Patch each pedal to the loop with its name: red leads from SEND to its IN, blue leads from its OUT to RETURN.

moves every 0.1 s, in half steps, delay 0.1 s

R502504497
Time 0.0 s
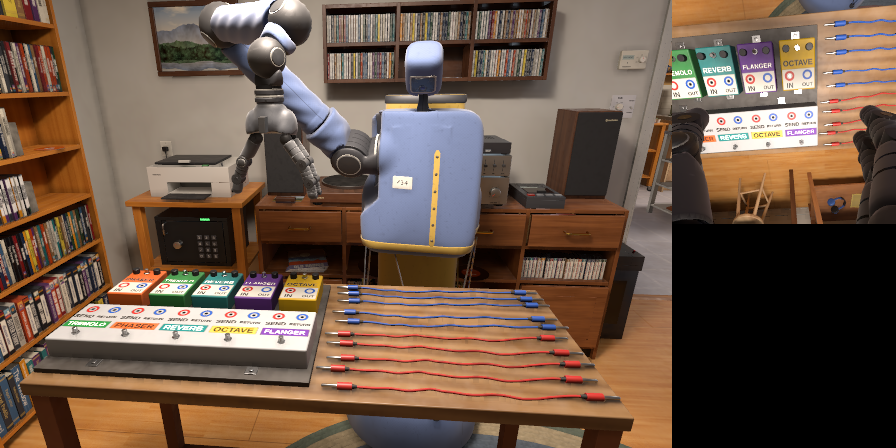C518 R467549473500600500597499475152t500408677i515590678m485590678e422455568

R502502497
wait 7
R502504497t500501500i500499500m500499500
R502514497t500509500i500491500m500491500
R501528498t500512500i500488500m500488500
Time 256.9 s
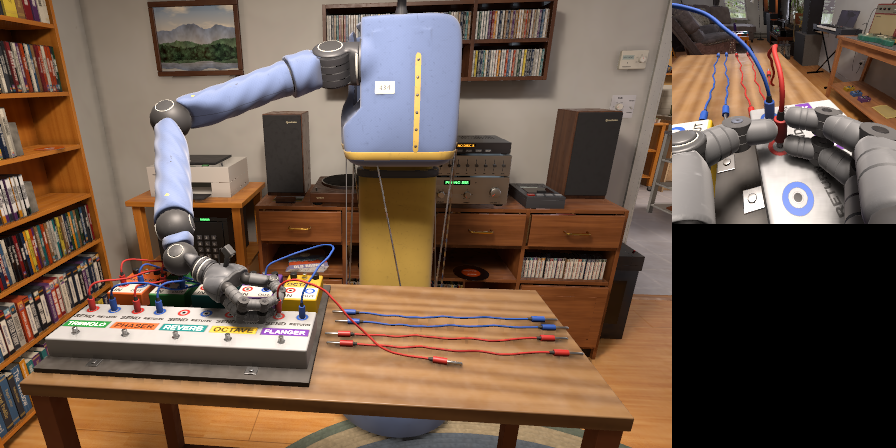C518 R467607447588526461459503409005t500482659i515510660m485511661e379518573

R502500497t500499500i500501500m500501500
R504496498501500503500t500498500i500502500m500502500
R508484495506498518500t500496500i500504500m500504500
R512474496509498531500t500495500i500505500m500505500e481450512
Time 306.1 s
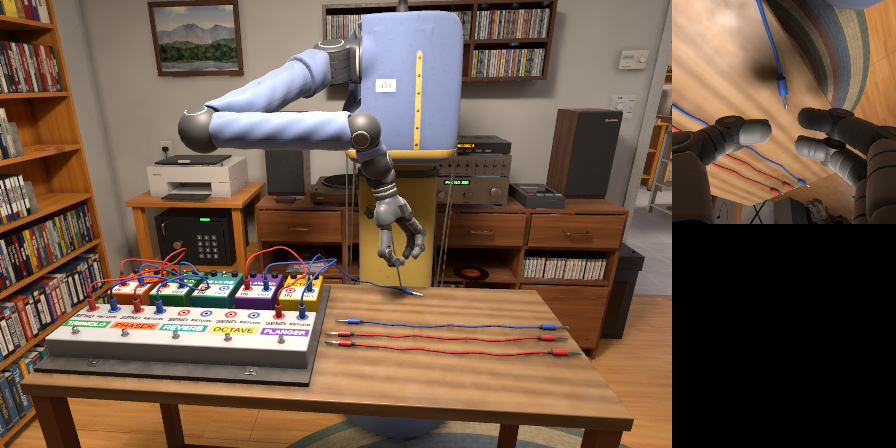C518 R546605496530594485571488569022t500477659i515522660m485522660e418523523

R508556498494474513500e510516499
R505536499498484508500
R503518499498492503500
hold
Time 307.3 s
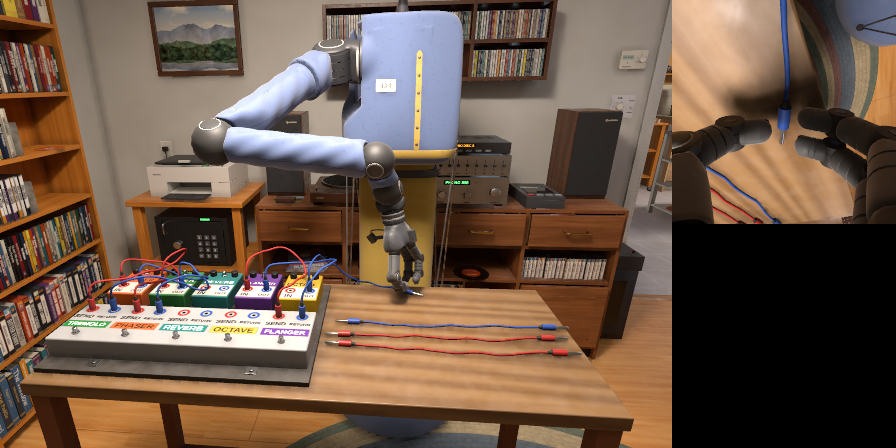C518 R548624496522596486555500583022t500477659i515522660m485522660e425531521

R503524499
R501514498500500500500
hold
Ri500501502
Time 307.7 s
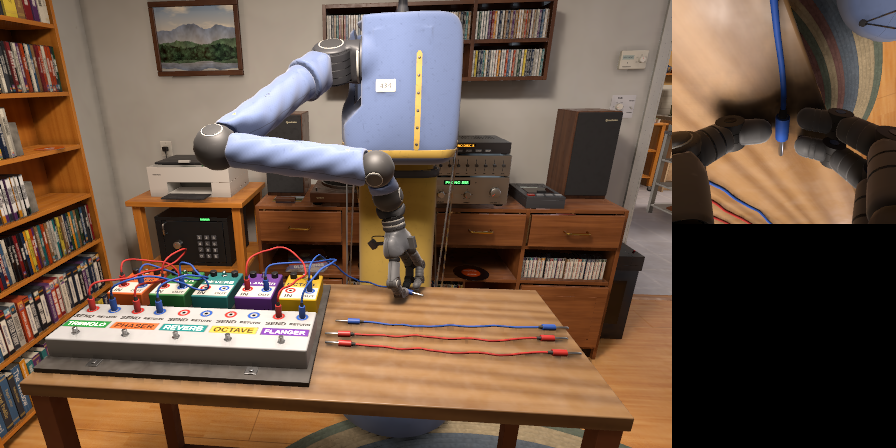C518 R548628496522596485557500582022t500477659i515521659m485522660e426534522

R500508496
Rt500504500i500498502m500496500
Rt500505500i500497502m500495500
Rt500505500m500495500
Rt500504500i500497502m500495500
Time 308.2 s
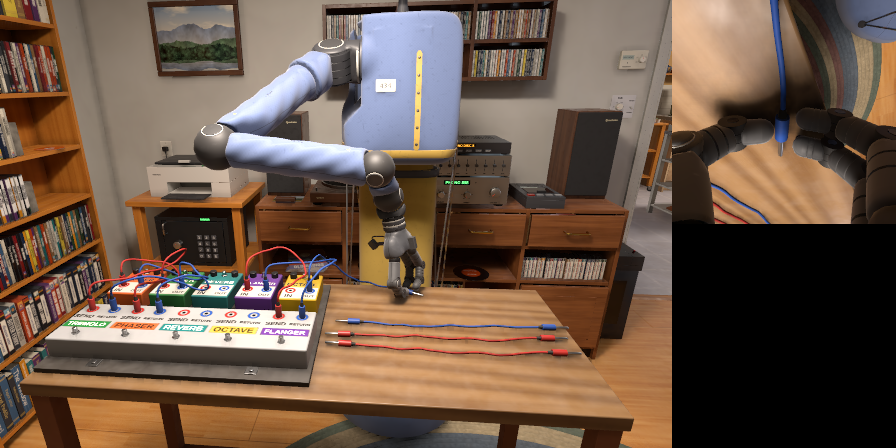C518 R548628496522596485557499582017t500480659i515519658m485519660e426534522

Rt500503500i500497502m500495500
Rt500503500i500497502m500495500
Rt500503500i500497502m500495500
Rt500499500i500497502m500500499
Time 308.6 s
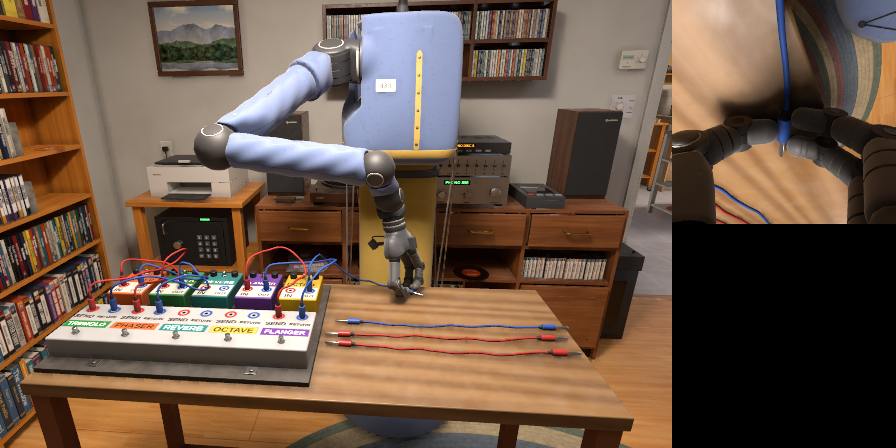C518 R548628496522596485557499582009t500484659i515516658m485514660e426534522

Rt500502498i500500501m500497498
Rt500508494i500496498m500493495
Rt500513491i500492496m500489494
Rt500514492i500491496m500488494
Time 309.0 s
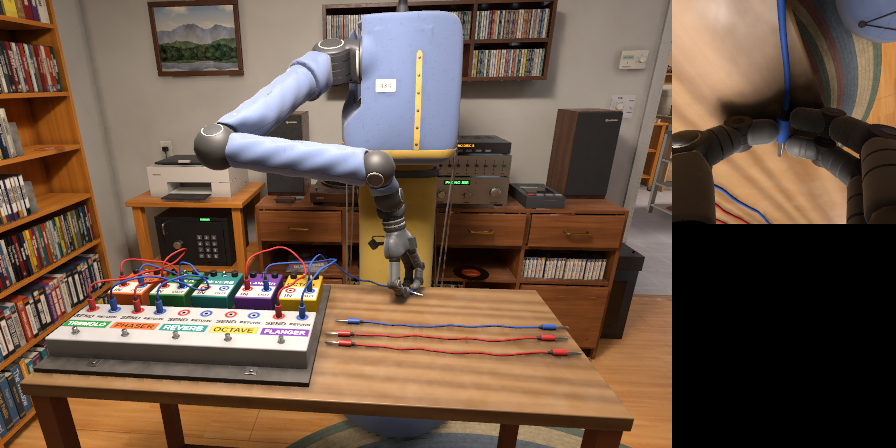C518 R548628496522596485557499582007t500484658i515515658m485513660e426534522

R499504497t500514492
R499488497m500487493
R498470496500502500500
R497452493502512497500t500511493i500494497m500489494
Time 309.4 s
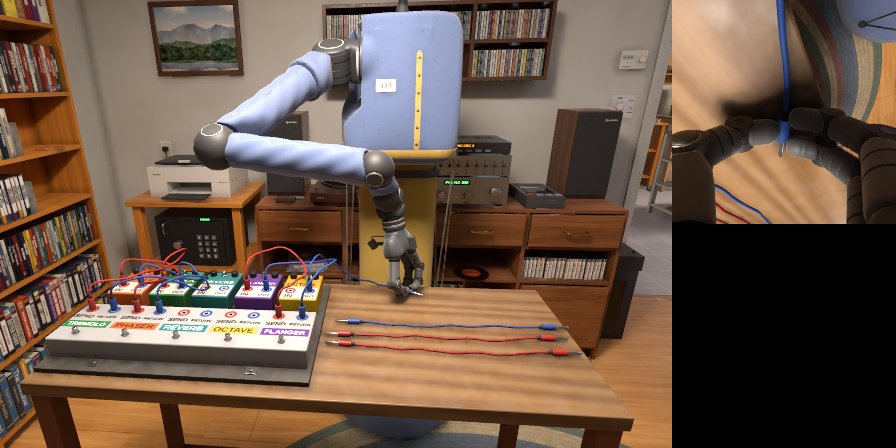C518 R548628496522596485557500582006t500485658i515514658m485513660e425533522

R492442493505526491500t500510494i500495498m500490495
R486430492508540486500
R481416489510550480500i500494498m500489495e433456534
R478406487513558478500t500512493i500493497m500488494
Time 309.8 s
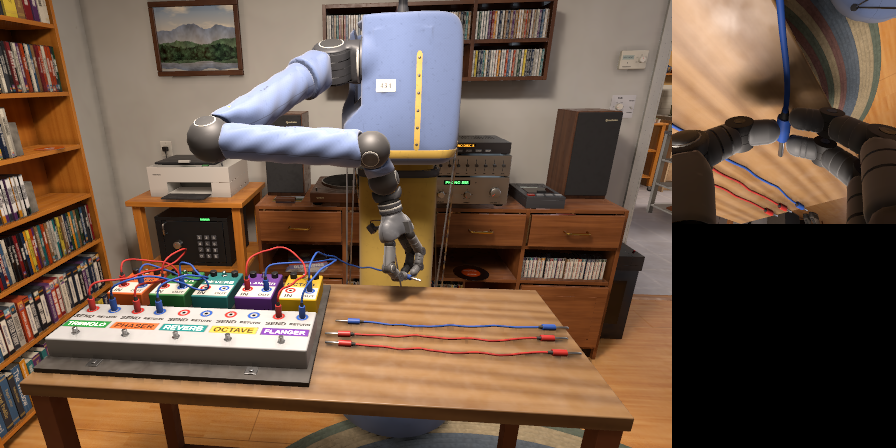C518 R546614495525595483571494570006t500485659i515514658m485513660e421527523

R477404484517560475500t500513492i500492496m500487493
R475404480518562474500t500514491i500492496
R467410478521562473500t500515491i500491496m500485493
R454428472521560473500m500485492
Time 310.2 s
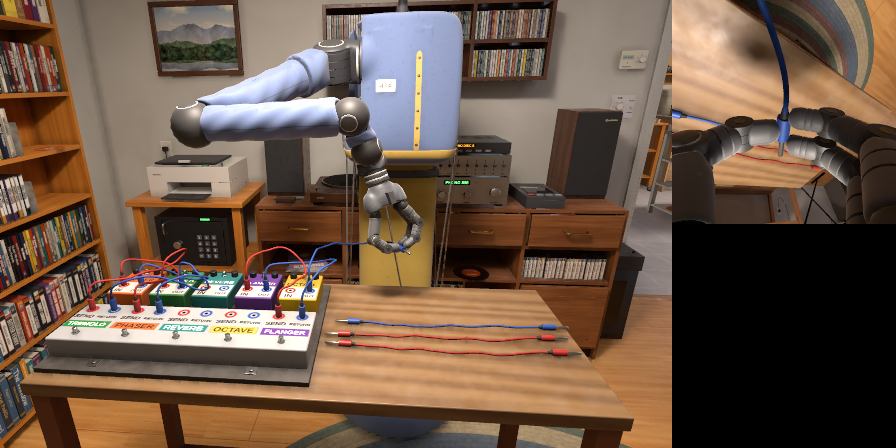C518 R542595493533592481590476537006t500485659i515513658m485513661e409518529

R438444463524560472500
R422460455524560472500e405474606
R412470449525560471500e406474616
R408476447528558470500
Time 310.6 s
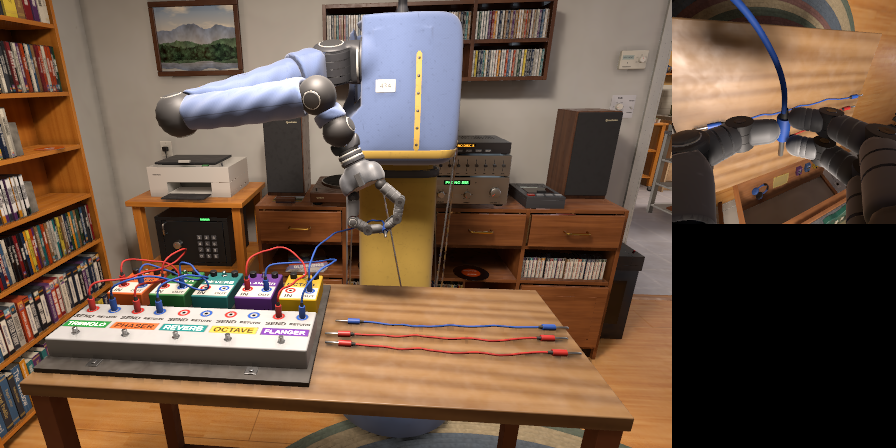C518 R528579486543587477587453484006t500485659i515513659m485513661e395512543

R408480447529556471500
R408478444529556471500
R407478446530554469500
R408478447533554469500
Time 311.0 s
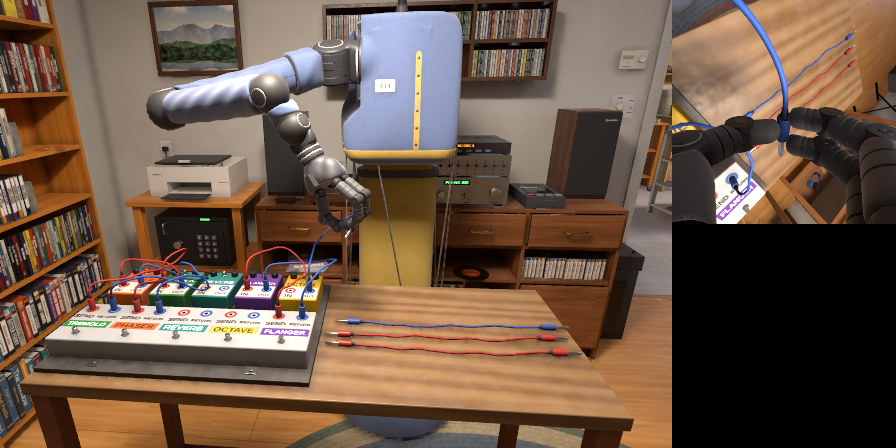C518 R508573475551582475559445441006t500485659i515513659m485513661e383510560

R410478448533552469500
R407478446535552470500e461480579
R408478447535550470500e467480571
R408476447537550469500e473484561
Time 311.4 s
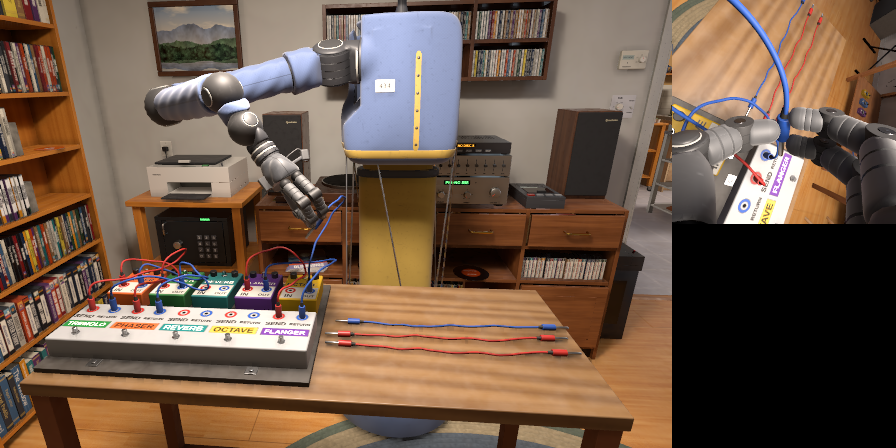C518 R487567465560575473517455413006t500485659i515513659m485513661e377508573

R410478448540548468500e478488552
R412482449540546468500
R420492451536542468500
R436522463523530462500
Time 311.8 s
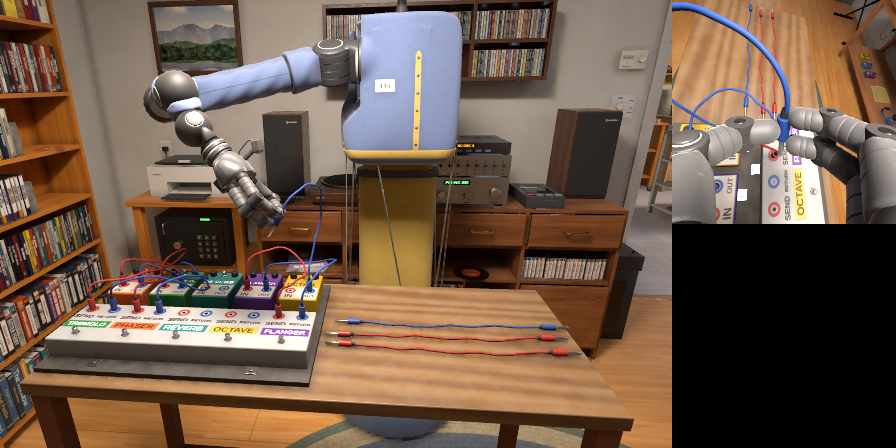C518 R467561454567568471476483405006t500485659i515513659m485513661e374506578

R452554476508518460500
R468578490494508459500e487536572
R480590498484504460500e491542565
R487596502482502464500
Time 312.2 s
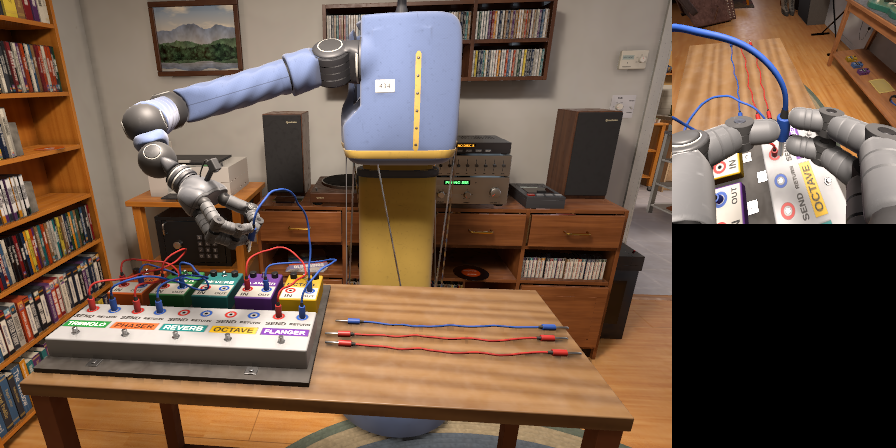C518 R456569449580550466460501408006t500485659i515513659m485513661e374513585

R493600500484502469500
R496594500489502479500
R500586500495502490500
R504570498t500514491i500492496m500487492
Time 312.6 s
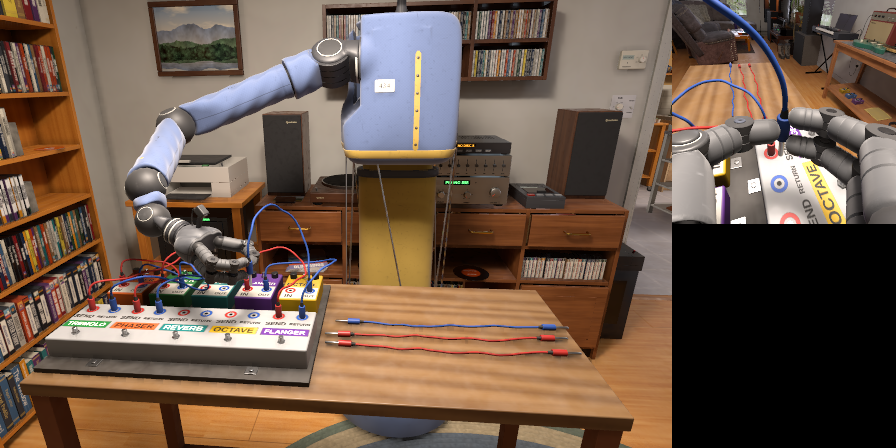C518 R454588449588528461459501409006t500485659i515513659m485513661e377526589

R504558498t500511493i500494497m500489493
R504538498500500500500
R501518498m500489494
hold
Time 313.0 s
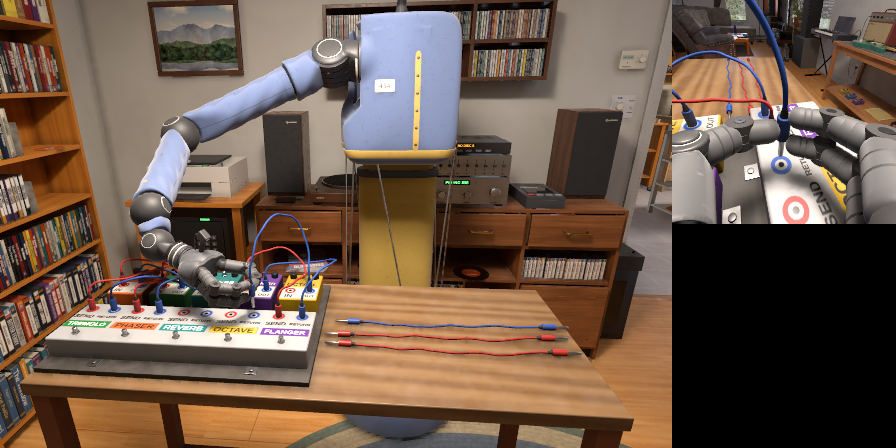C518 R454600449588525461459501409006t500485659i515513659m485513661e380532588

hold
hold
hold
R502510497497500501500
R503518495
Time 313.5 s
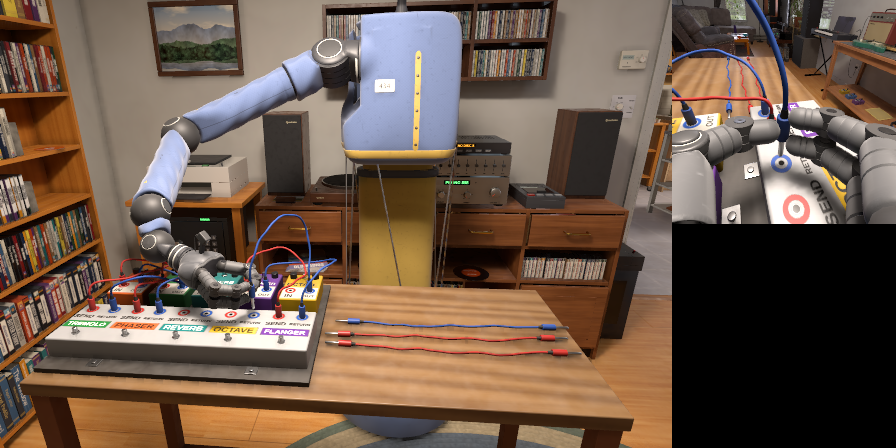C518 R454600449588526460459500409006t500485659i515513659m485513661e380532588

R502518497
R502516497
R501516498
R501516498
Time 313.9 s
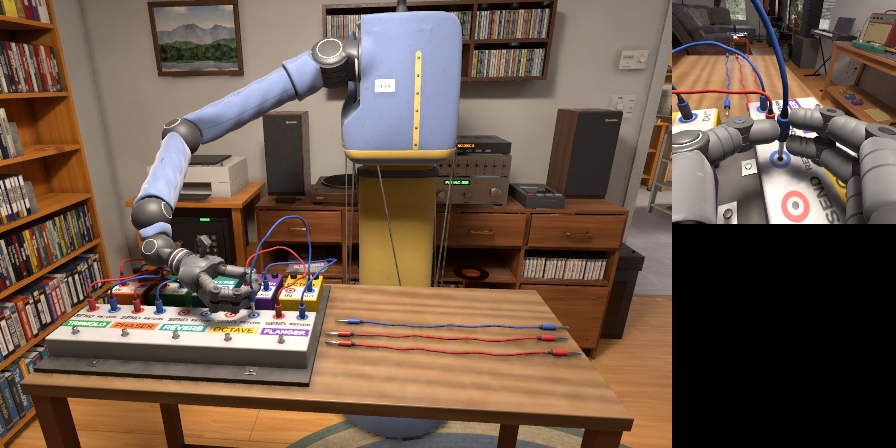C518 R454603449588525460459499409006t500485659i515513659m485513661e380534587

R502518497
R504522498e497498510
R504524498e497498510
R501522498
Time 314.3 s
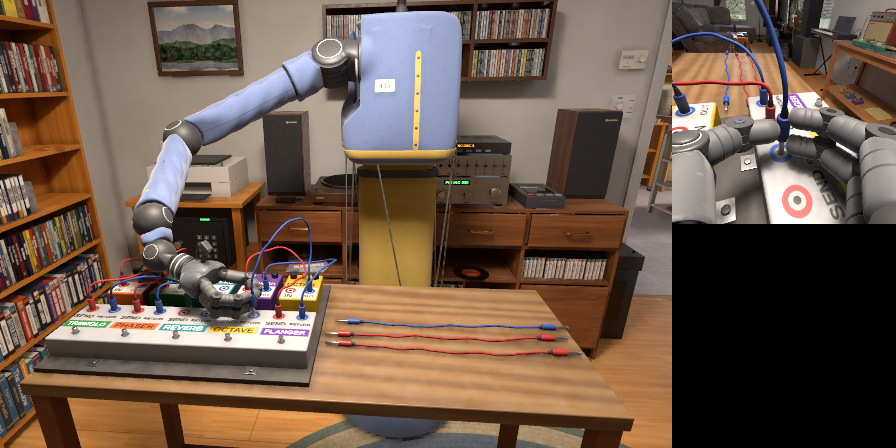C518 R454606449588525460459499409006t500485659i515513659m485513661e381535586

R501518498t500512493m500488494
Rt500513492i500492496m500487492
Rt500514491i500491496m500486492
Rt500515490i500491495m500485491
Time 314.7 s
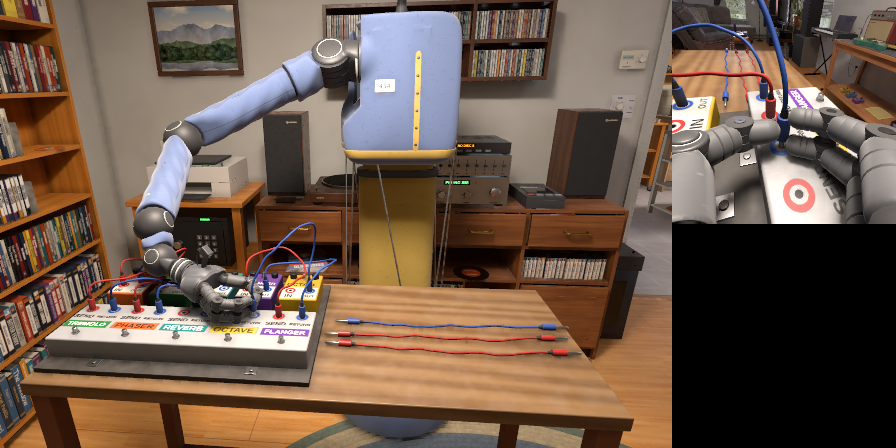C518 R454608449588525460459499409006t500485659i515513659m485513661e382535585

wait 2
Rt500512493i500493497m500488494
R501504498t500504498i500498499m500496498
R501502498t500499500i500501500m500501500
R502496497501500503500t500498500i500502500m500502500
R506482494509500517500t500496500i500503500m500504500
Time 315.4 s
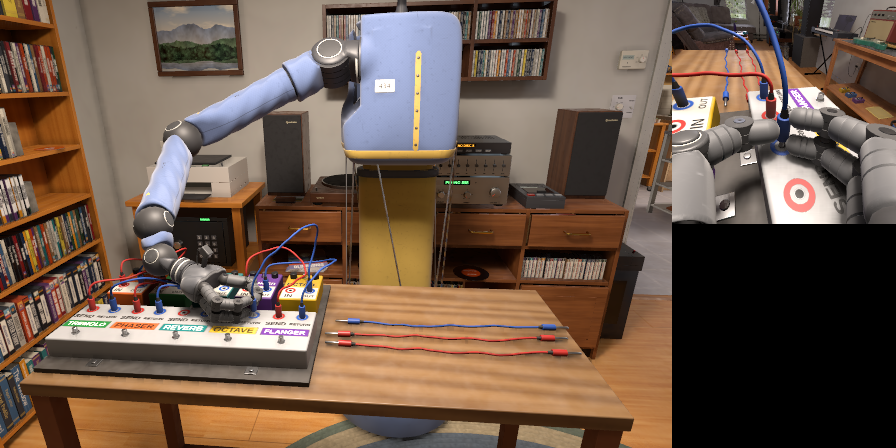C518 R454608449588526460459499409007t500484659i515514659m485514661e381535585

R510468492516500531500t500495500i500504500m500505500
R513472494512500526500t500495499i500504500m500505499
R513490494t500497499
R508500495t500499500i500502501
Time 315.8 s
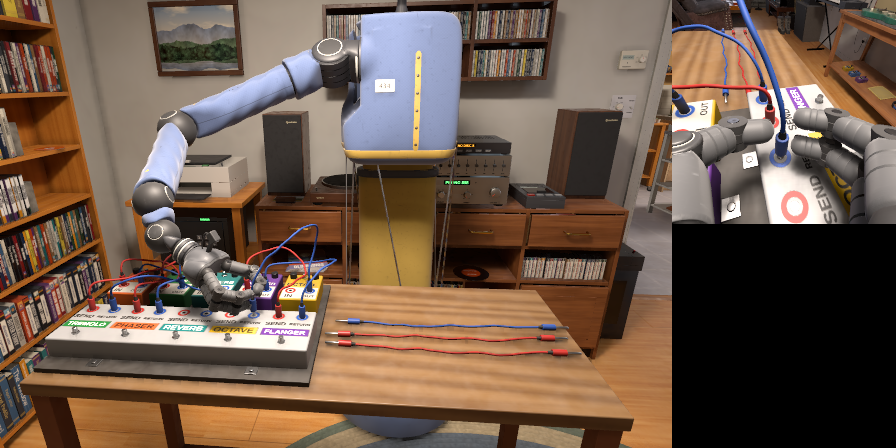C518 R455603448583541462459500409016t500479659i515518659m485518661e379527584

Rt500501500i500501501
R501502498
hold
Rt500505500i500496500m500496500
Rt500505500i500495500m500495500
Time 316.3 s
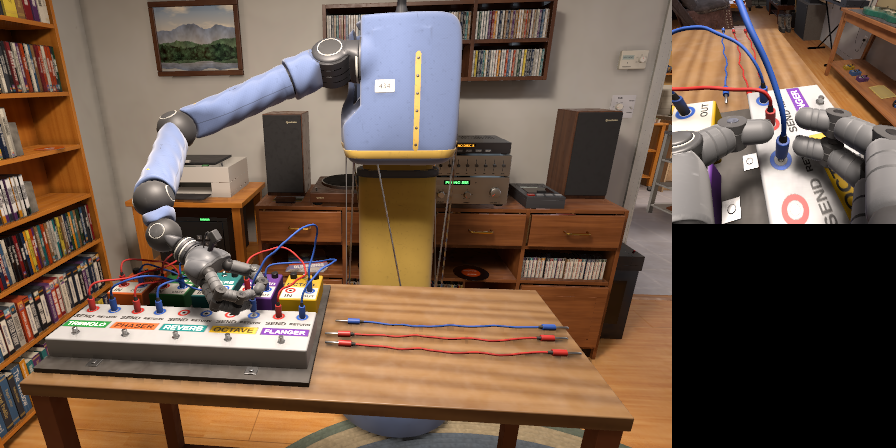C518 R456603448583542463459500409018t500479659i515519660m485520660e379527583

Rt500505500i500495500m500495500
Rt500504500i500495500m500495500
Rt500503500i500495500m500495500
R501504498502500501500t500500499i500495500m500500499
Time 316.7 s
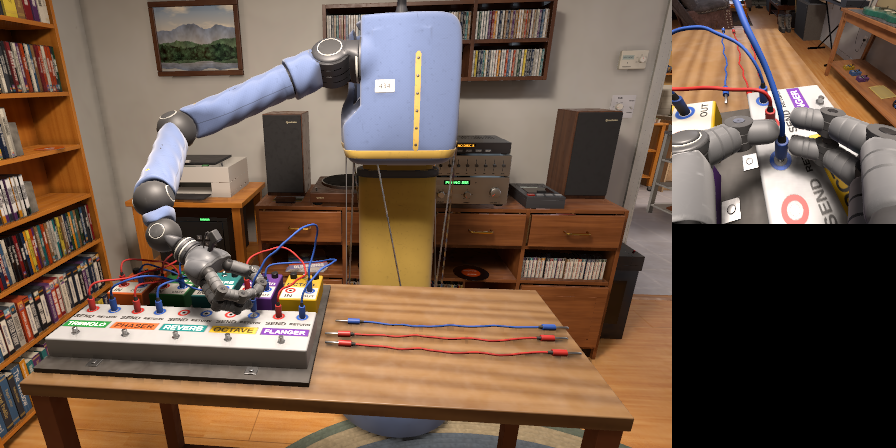C518 R456603448583542463459500409007t500485659i515514660m485515660e379527583

Rt500498500i500495500m500500499
Ri500495500
Ri500495500
Ri500495500
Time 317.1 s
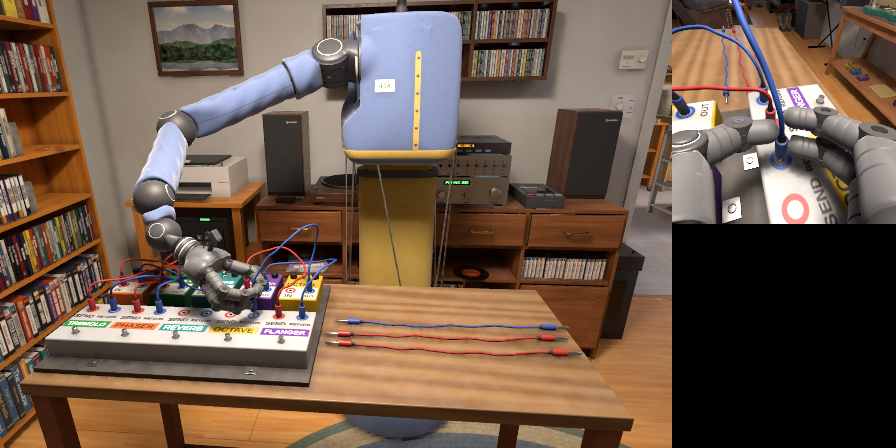C518 R456603448583543463459500409005t500483659i515508660m485515660e379527583

Rt500505498i500498499m500497499
Rt500513493i500493494m500490495
Rt500519488i500487491m500485492
R502504497t500519488i500486491m500483491
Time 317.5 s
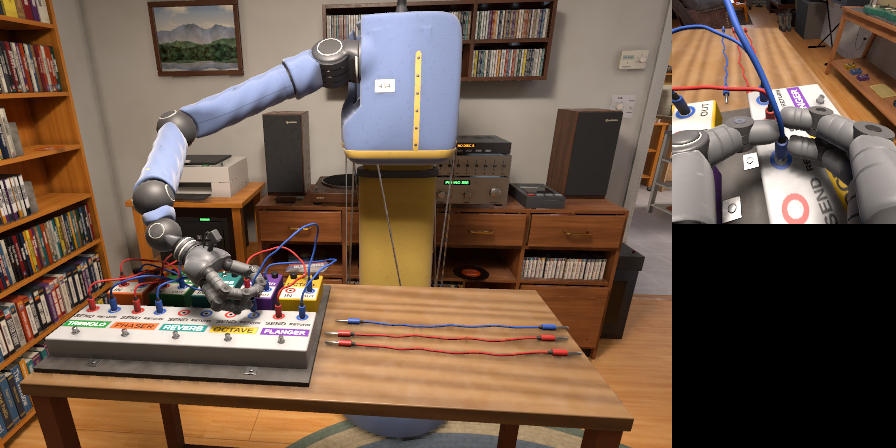C518 R456603448583543463459500409000t500486658i515504659m485514660e379527583

hold
R503506499t500517489m500482491
R502510501i500492495m500481491
R503516502
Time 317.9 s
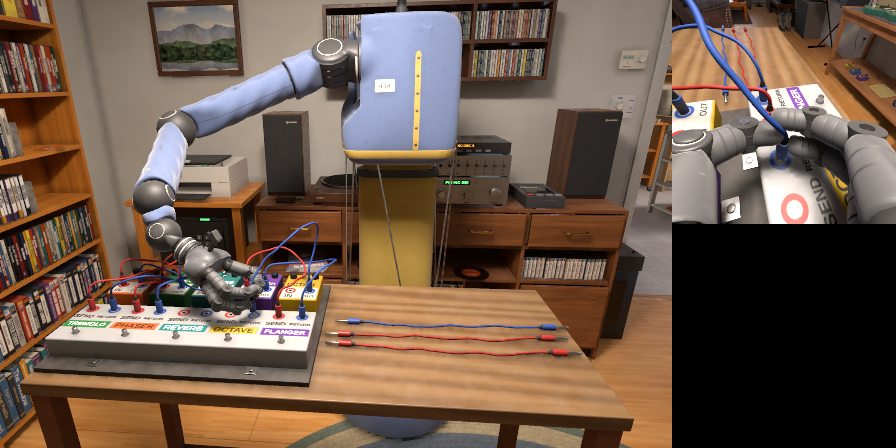C518 R456603448582543463459500409000t500489657i515498656m485514659e379527583

R505522503
R505528503
R506532501
R508538502
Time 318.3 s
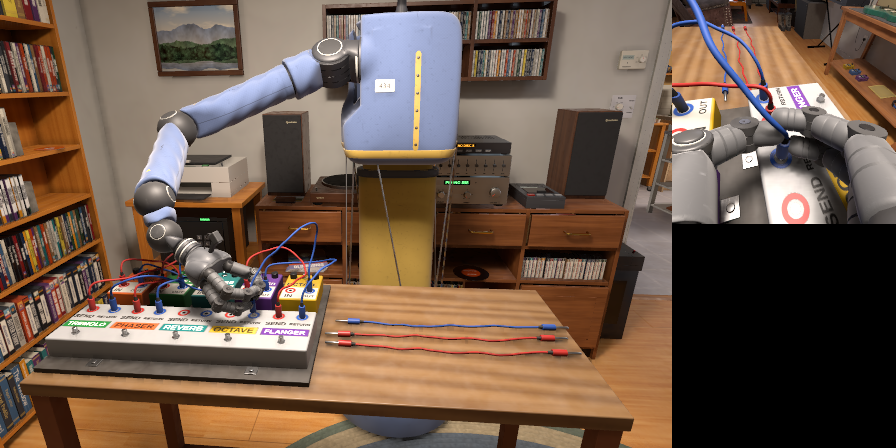C518 R456604448582543462459499409000t500490656i515498656m485515659e379527583

R507534500
hold
hold
hold
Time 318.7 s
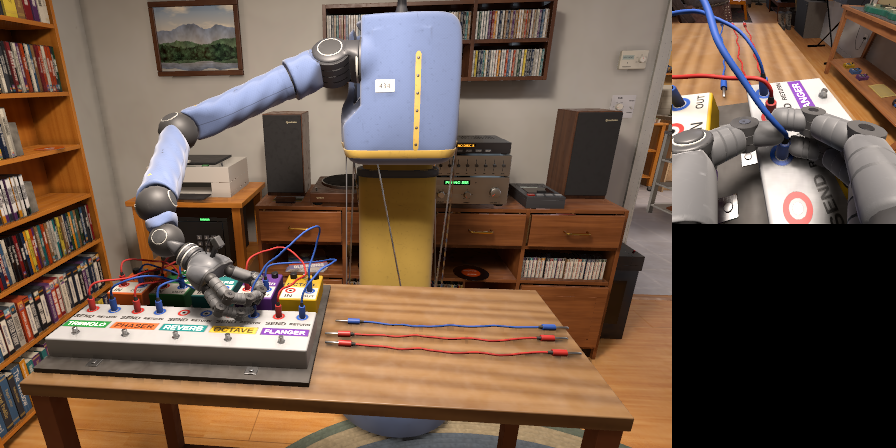C518 R456607448582543462459498409000t500490656i515497656m485515660e380529583

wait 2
R505520503m500481491
R505514503t500510493i500500498m500487494
R503508502t500497499i500513502m500498498
R501502503t500488502i500518503m500505500
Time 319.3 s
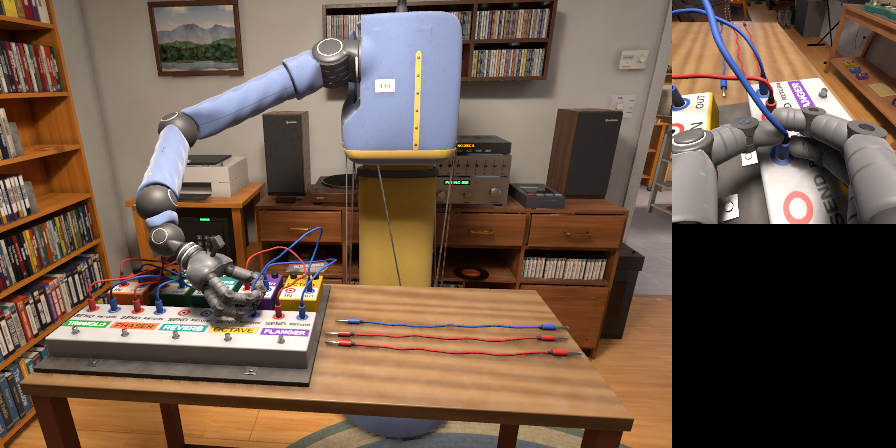C518 R456607448582543462459498409000t500490656i515497656m485515660e379528583

R490494508t500487503i500521505m500506501
R477482512501500498500t500490503i500520504m500506501
R472460511502498504500t500496501i500510502e474454531
R477436507504498512500i500503500m500501500
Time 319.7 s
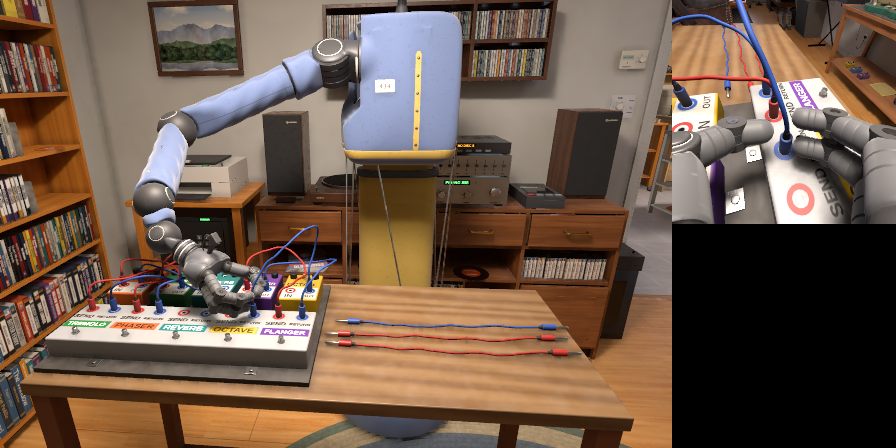C518 R454604450582543463459500409020t500478659i515519660m485521660e378527585

R485408502506496520500
R493388500510494527500i500498500
R496376500510494530500t500501500
R498376499511492532500i500499500e486420489
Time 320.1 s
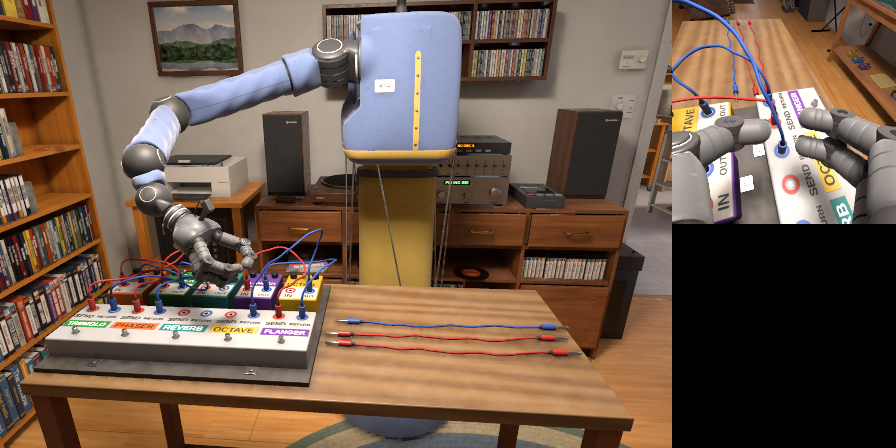C518 R450586452576555466461498408024t500476659i515522660m485522660e374514586

R510390495511492532500e494426471
R530410490512492531500
R563442484514492532500
R591472478513492533500
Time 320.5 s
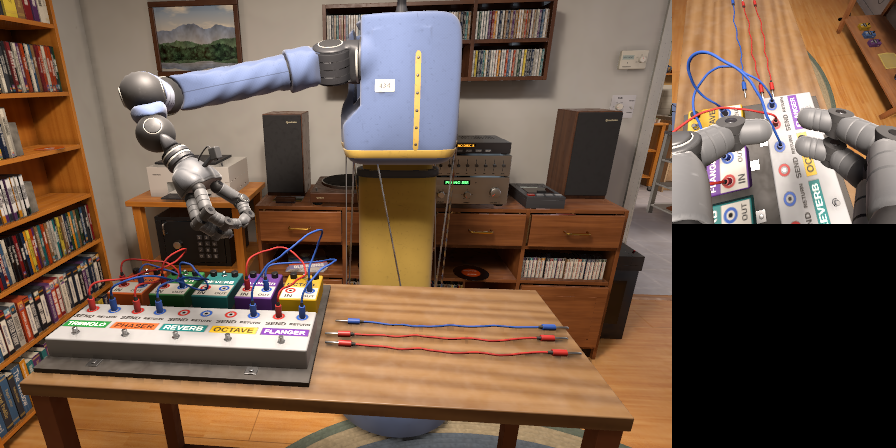C518 R451562452564573474465497406022t500477659i515522660m485522660e374500577

R615498472513490533500
R631512469513490533500e562478381
R626522469512492531500
R614524473513492529500
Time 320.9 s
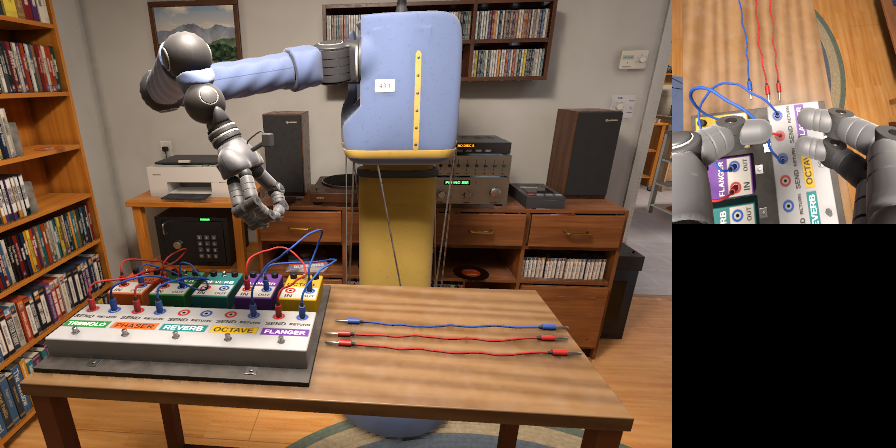C518 R473560447546587484472498404022t500477659i515522660m485522660e386496551

R603534476513492529500e576460401
R591556480512492531500e576430408
R577574481511492532500e582412411
R553590485512492531500
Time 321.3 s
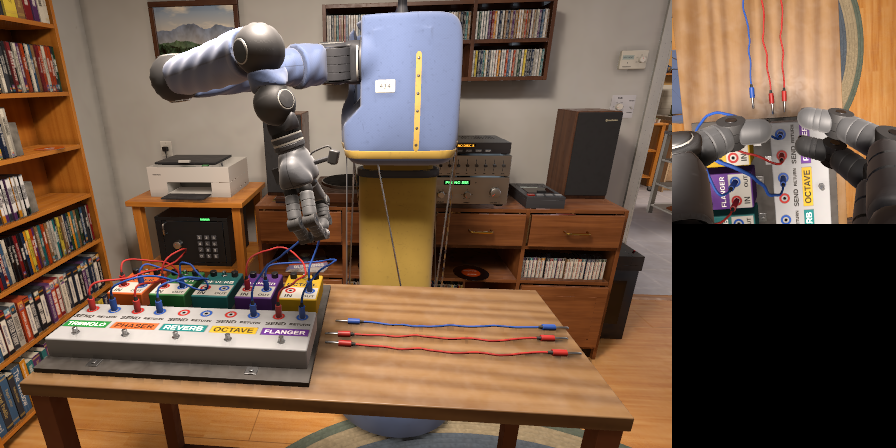C518 R495568442527596495477502403022t500477659i515522660m485522660e405488525

R531600491511492528500
R518604494511494525500
R512602496511494525500e579418447
R509602496509494524500e594386445
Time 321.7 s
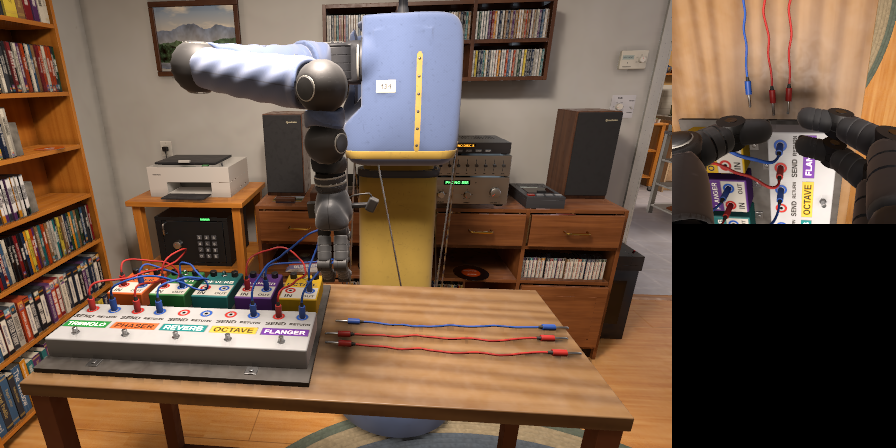C518 R502588440507600505482507402022t500477659i515522660m485522660e425486509

R507606492510494527500e599436445
R508612495511494525500
R509592494508494521500
R505574499507496516500
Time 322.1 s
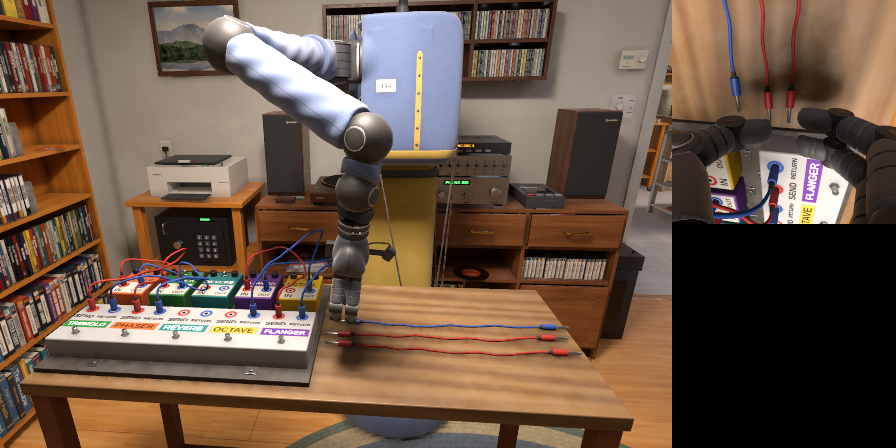C518 R504609440490599513485512402022t500477659i515522660m485522660e449476495

R504548500505496510500
R503526499501498505500
hold
hold
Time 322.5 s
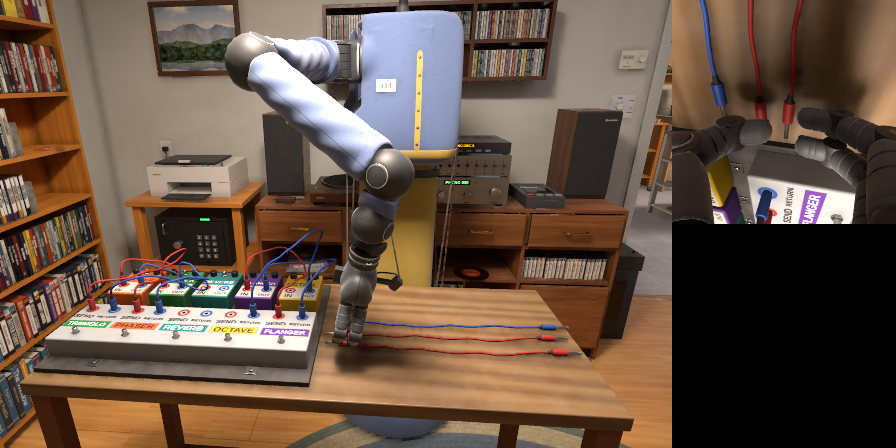C518 R504620440482597517486515402022t500477659i515522660m485522660e459484492

hold
R499516497
R499528497501502503500
R499534497
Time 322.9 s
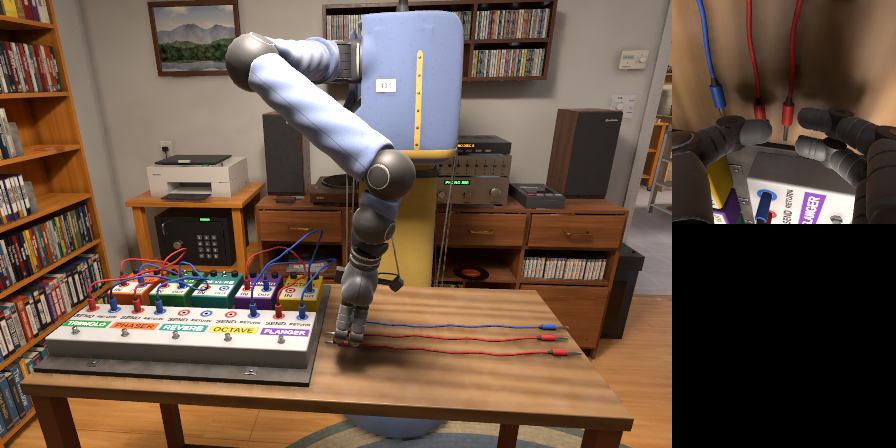C518 R505620440482597516486514402022t500477659i515522660m485522660e459484492

R502532497
R501530498
R501524498
R502514497
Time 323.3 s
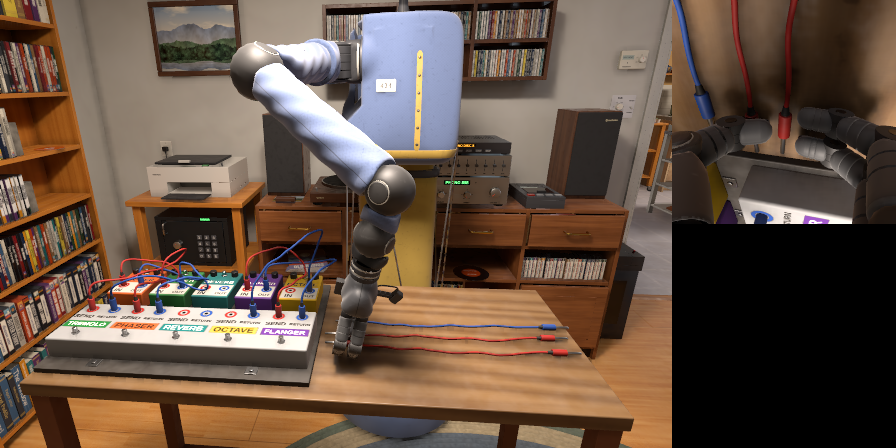C518 R504627440481597517485514402022t500477659i515522660m485522660e461489491

hold
R503508499
hold
Ri500502502
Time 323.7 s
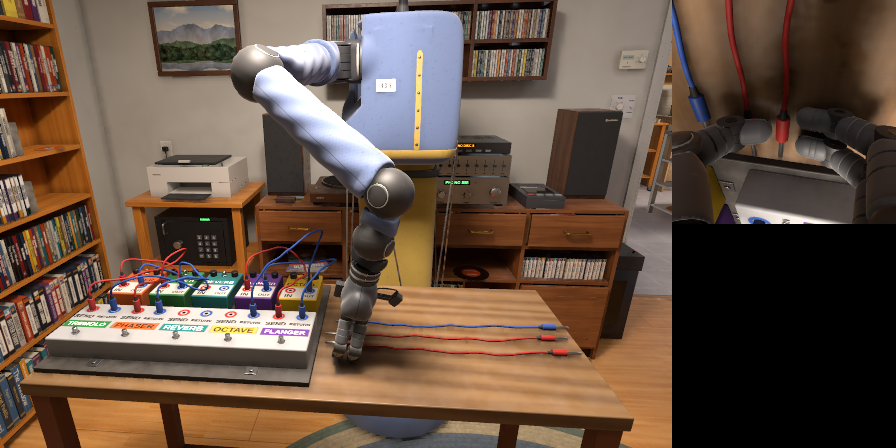C518 R504628440481597517485514402021t500477659i515520659m485522660e461490491

Rt500503500i500498502m500495500
Rt500504500i500496501
Rt500504500m500495500
Rt500504500i500496501m500495500
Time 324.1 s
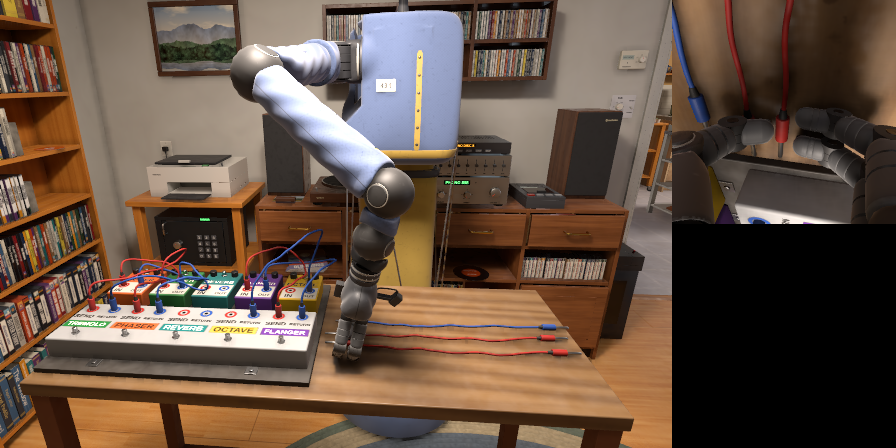C518 R504628440481597516485514402017t500480659i515519659m485519660e461490491

Rt500503500i500496501m500495500
Rt500503500i500496501m500495500
Rt500504500i500496501m500495500
Rt500498500i500496501m500495500
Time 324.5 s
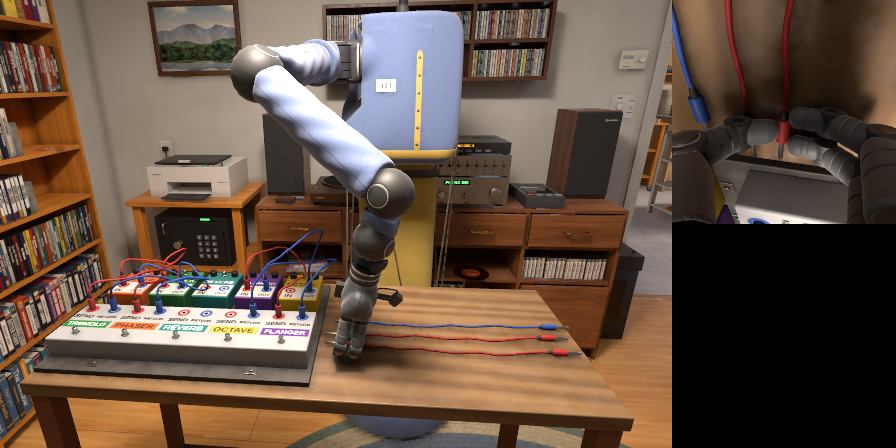C518 R504628440481597516485514402007t500484659i515513659m485513660e461490491

Rt500502498i500499499m500497498
Rt500508494i500495496m500494495
Rt500514491i500492494m500491493
Rt500515491i500490495m500489493
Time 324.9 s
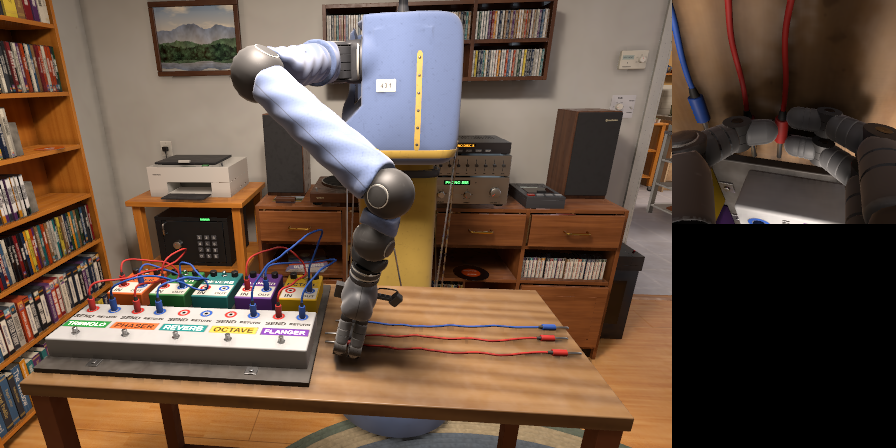C518 R504628440481597516485514402007t500483659i515512659m485512661e461490491

R501502498t500515491m500488493
R501488498500502500500i500489495
R501468498499502497500t500515491
R497444498495502490500t500514492i500490495m500489494
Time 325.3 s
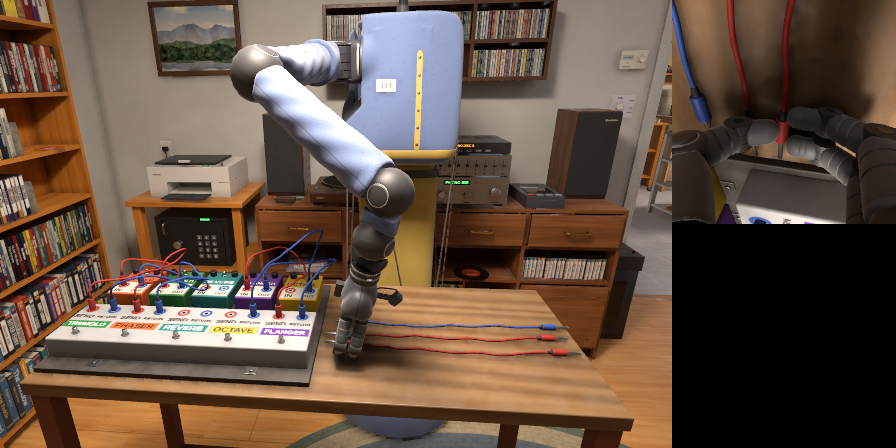C518 R504627440481597517485514402006t500484659i515512660m485512660e461489491

R490428497491504480500t500512494i500492496m500490495e390440539
R487420499490508470500t500513492i500491495m500489494
R487414499487510464500t500514491i500489494m500488493
R483410497484510460500t500515490m500487492e344454588
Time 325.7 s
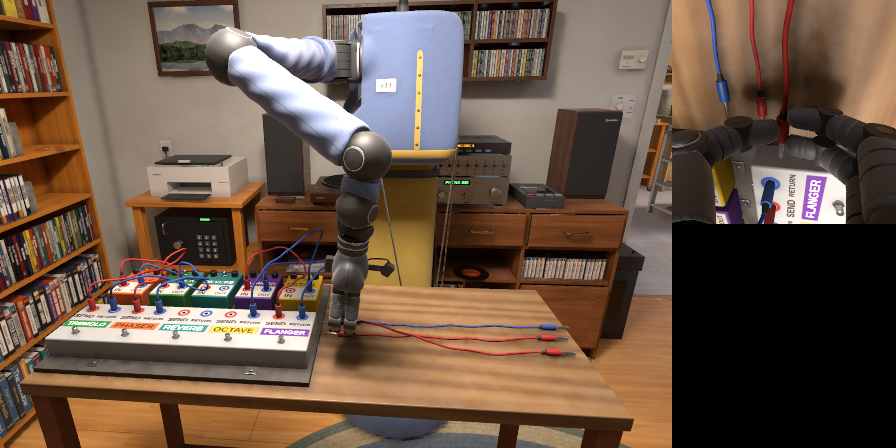C518 R503612440494599511483510402006t500484659i515512660m485513661e444479498

R484408495484510460500e351460597
R484408495485510458500i500488493e354476606
R480414498486510457500
R472404492484510453500
